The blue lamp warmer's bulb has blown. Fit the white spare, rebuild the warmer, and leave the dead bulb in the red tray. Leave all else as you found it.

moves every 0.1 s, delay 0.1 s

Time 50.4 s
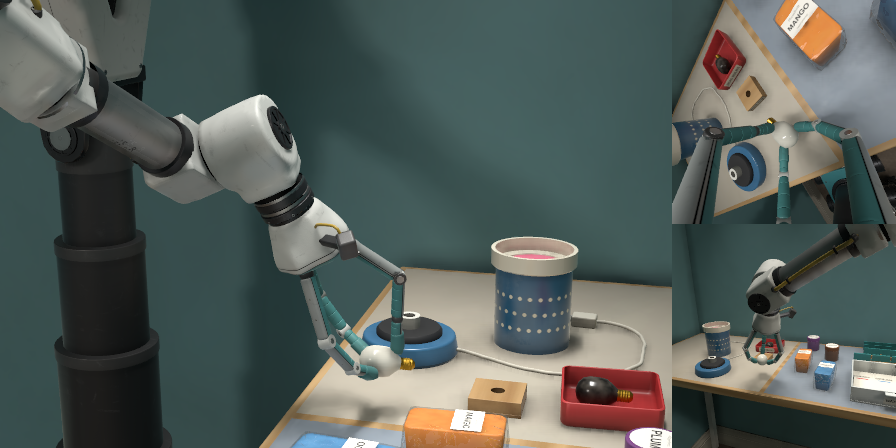C515 R509611522543588519410544500033t500478698i521512699m481511699e422506450

R509489522512510518500
R509489522511510518500
R509490522511510518500
R509490522510510519500
R509492522510510519500e538478514
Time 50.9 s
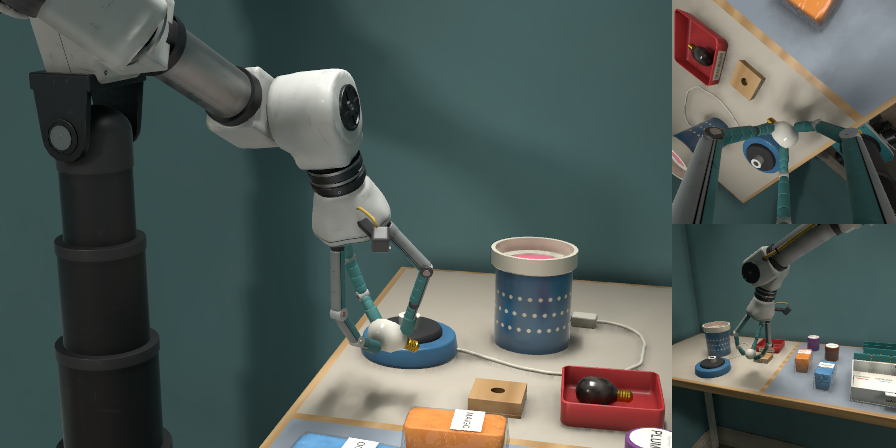C515 R512607532523592530404518520033t500478698i521512699m481511699e437498452

R509492522509510520500e536481515
R509493522509510520500e535486517
R509493523508510520500t500511497i481492494
R509494523508510520500
R509494523507510520500
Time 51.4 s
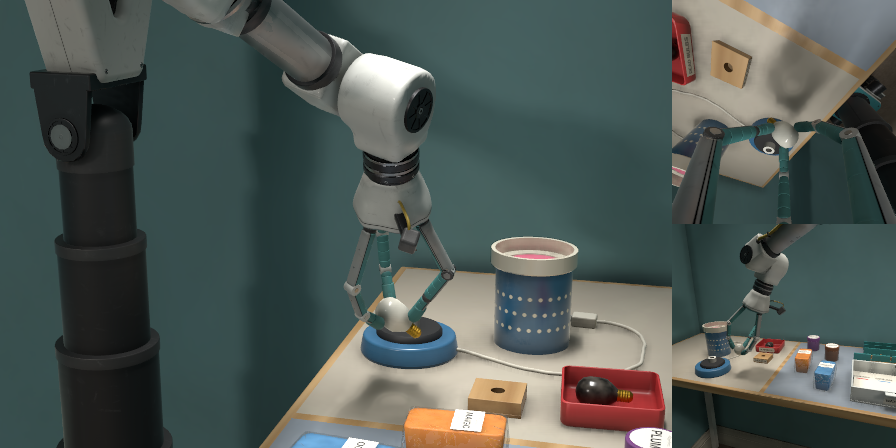C515 R515604541502591541407487535033t500478698i521512699m481511699e453491459

R508495523507510521500
R509495523506509521500
R509496523506509521500
R509497523505509521500e527515526
R509498523504509521500e527515528
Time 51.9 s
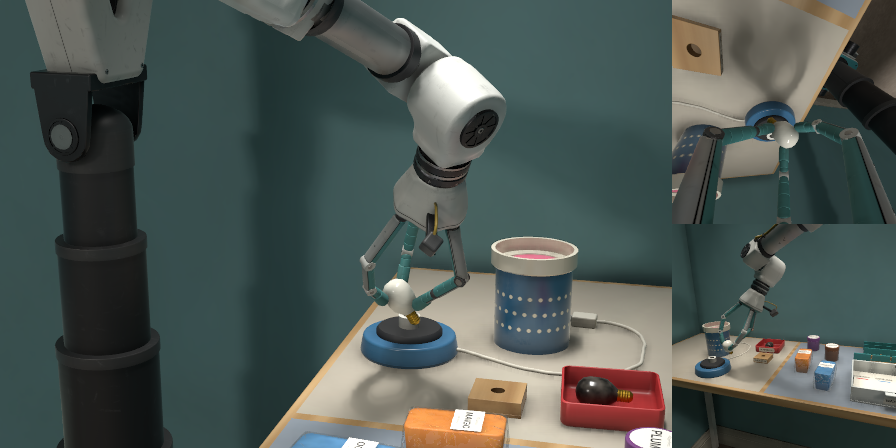C515 R518602551482584551422456544033t500478698i521512699m481511699e464495468

R508498523504508522500e526517530
R508499523504508522500m519492494e524520531
R509500523503508522500
R509501523503507522500
R508501523502506521500
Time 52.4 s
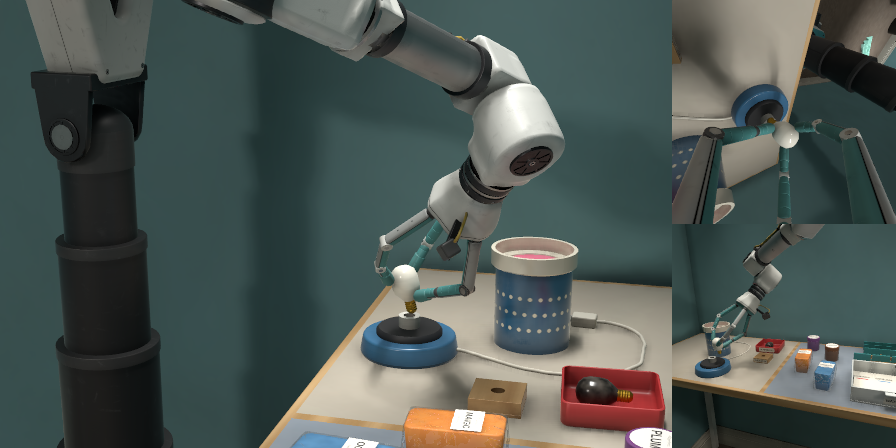C515 R521601561464572560446432549033t500478698i521512699m481511699e476502480

R506500518502505517500
R504500513501503511500
R501499506500502506500
R500499503
hold
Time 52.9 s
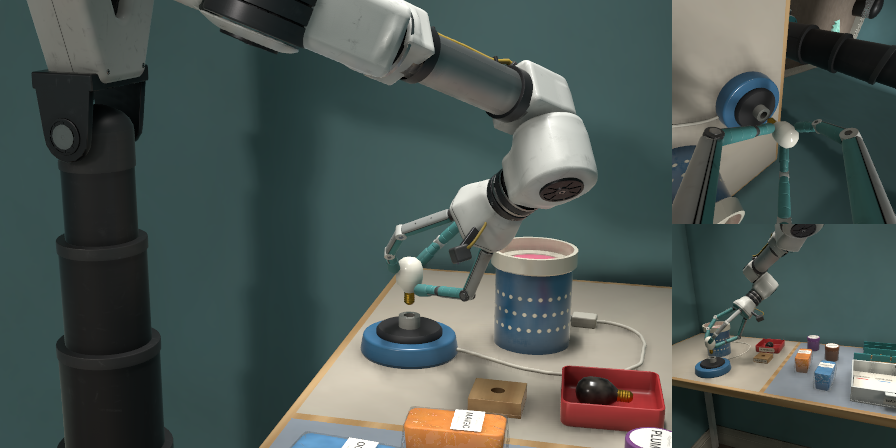C515 R523601567453562563464421550033t500478698i521512699m481511699e482510492

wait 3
R499499502
hold
hold
R499505502
R498510502501500499500
R498512502e501508506
R499510501
